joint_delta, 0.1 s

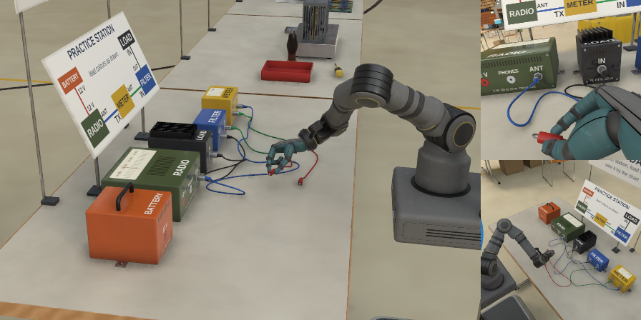R joints 143 -57 116 127 -48 -83 115, 497 -11 55, 26 75 -61, 95 -33 -1, 1, tips 13 30 104, 13 49 105, 6 37 58. Torso joints 439. Base. Camera 293 1634 821, 16 -90 -41, -98 -18 1

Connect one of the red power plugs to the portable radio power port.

R371546509544622672539499t502511497i502490497m500500497 B500500500
